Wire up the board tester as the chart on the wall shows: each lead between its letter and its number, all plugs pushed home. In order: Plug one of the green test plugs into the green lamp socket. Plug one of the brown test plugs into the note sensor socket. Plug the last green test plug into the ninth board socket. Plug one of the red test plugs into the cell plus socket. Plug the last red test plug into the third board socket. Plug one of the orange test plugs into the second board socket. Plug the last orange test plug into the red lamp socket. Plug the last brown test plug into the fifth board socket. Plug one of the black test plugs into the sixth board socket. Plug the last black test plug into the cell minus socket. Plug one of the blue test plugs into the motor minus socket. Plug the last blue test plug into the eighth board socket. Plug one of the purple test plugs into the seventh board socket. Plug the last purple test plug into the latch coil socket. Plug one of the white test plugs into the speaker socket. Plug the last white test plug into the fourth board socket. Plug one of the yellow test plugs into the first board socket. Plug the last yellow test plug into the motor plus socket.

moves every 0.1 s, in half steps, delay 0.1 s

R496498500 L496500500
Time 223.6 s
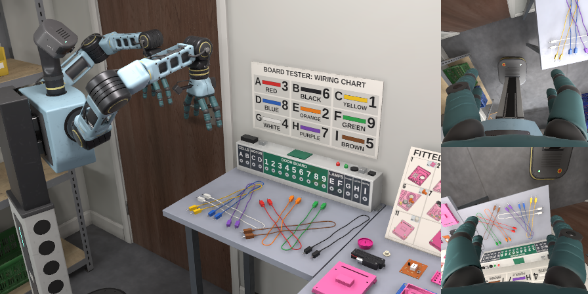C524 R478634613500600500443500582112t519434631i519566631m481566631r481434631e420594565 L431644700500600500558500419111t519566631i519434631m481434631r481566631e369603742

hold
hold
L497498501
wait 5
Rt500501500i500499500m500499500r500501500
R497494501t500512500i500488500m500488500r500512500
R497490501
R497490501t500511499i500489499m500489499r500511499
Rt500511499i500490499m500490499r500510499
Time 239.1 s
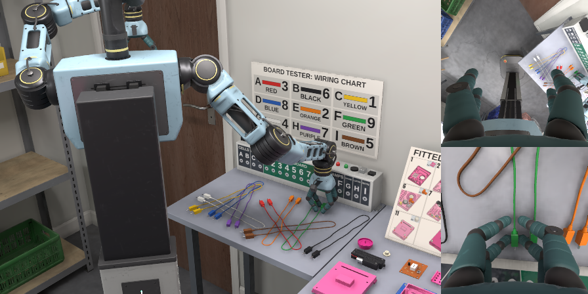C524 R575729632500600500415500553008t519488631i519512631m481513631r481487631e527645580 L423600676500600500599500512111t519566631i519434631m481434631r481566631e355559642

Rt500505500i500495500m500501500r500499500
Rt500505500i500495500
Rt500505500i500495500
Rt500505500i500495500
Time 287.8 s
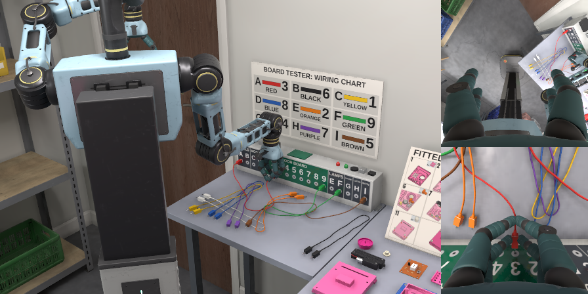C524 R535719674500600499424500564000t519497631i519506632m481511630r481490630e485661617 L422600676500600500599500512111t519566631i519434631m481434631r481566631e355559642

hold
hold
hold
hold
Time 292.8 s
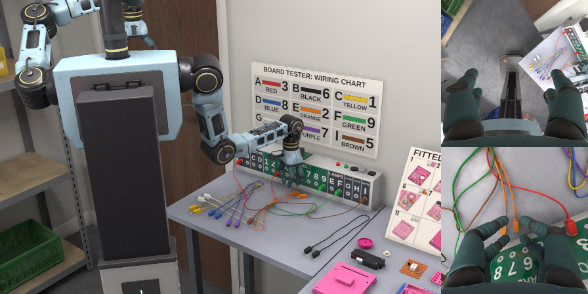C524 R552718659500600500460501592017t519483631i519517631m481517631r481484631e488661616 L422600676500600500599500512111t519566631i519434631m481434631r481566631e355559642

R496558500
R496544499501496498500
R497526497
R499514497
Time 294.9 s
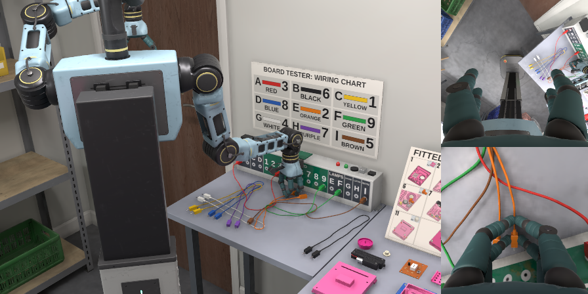C524 R551729660500600500456501590000t519496632i519507632m481510631r481489631e490661615 L422600676500600500599500512111t519566631i519434631m481434631r481566631e355559642

Rt500529479
hold
hold
hold
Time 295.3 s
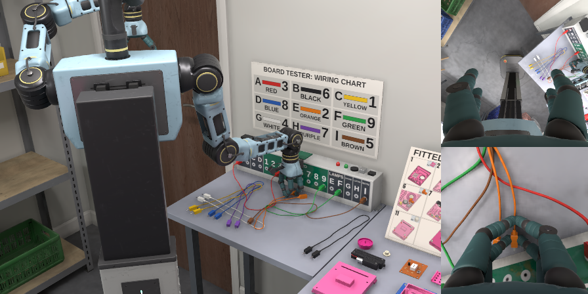C524 R551729660501600500456500590000t519497631i519507631m481510631r481489631e490661615 L422600676500600500599500512111t519566631i519434631m481434631r481566631e355559642

R497492497
R497482497
R494456493
R489432494500498500500
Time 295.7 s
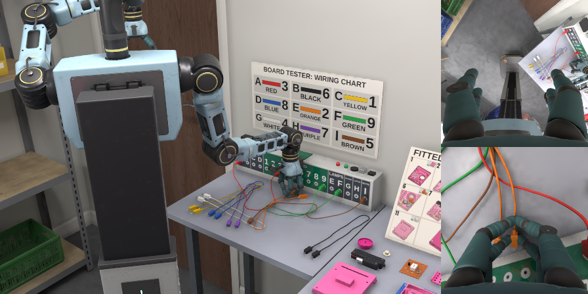C524 R551727659501600500456501590000t519497631i519507631m481510631r481489631e490661615 L422600676500600500599500512111t519566631i519434631m481434631r481566631e355559642

R478414502500494500500e479500505
R464410516500486500500e477500510
R443428538499474502500e472498513
R422452558499462502500e470498512
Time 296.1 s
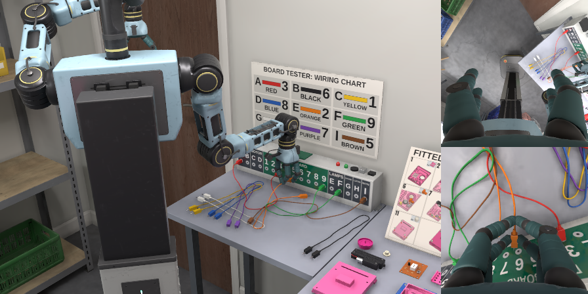C524 R547713661501600500452500588000t519497631i519507631m481510631r481489631e486661615 L422600676500600500599500512111t519566631i519434631m481434631r481566631e355559642

R408476572499454502500
R409492577500452500500
R427510569499460502500
R452526554500472500500
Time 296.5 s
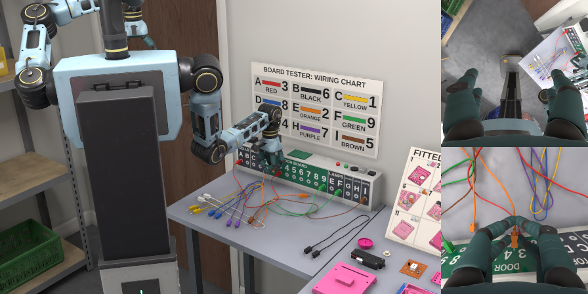C524 R533709673501600500431501572000t519497631i519507631m481510631r481489631e481661616 L422600676500600500599500512111t519566631i519434631m481434631r481566631e355559642

R478540535502484501500
R493546519
R501538509
R501526503
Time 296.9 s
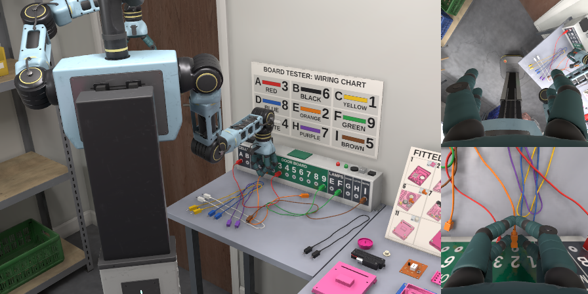C524 R529716679501600500424501565000t519497631i519507631m481510631r481489631e481660619 L422600676500600500599500512111t519566631i519434631m481434631r481566631e355559642

hold
R498504499500500500500
hold
hold
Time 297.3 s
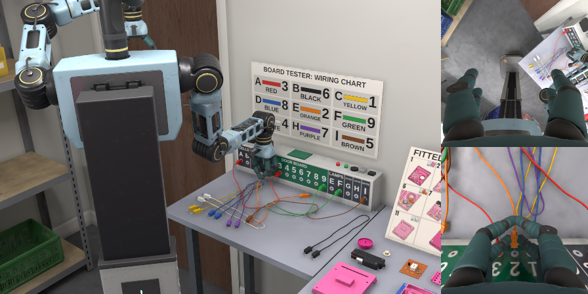C524 R529719680500600500424500565000t519497631i519507631m481510631r481489631e482660619 L422600676500600500599500512111t519566631i519434631m481434631r481566631e355559642

hold
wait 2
R502498501502498501500
R503498503502496501500
R506496507
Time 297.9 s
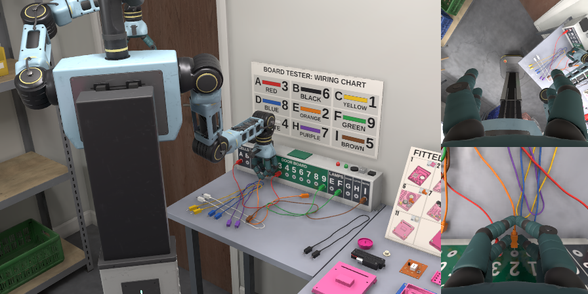C524 R529719680500600500424500564000t519497631i519507631m481510631r481489631e482660619 L422600676500600500599500512111t519566631i519434631m481434631r481566631e355559642

R506498507
R508498507
R507498509
R509498510
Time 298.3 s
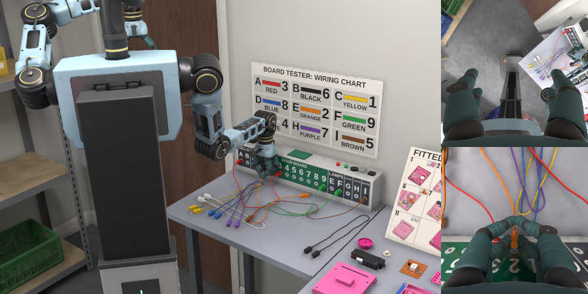C524 R531719681500600500423500564000t519497631i519507631m481510631r481489631e483660620 L422600676500600500599500512111t519566631i519434631m481434631r481566631e355559642

R510498512
R514498514
R513498516
R517498517
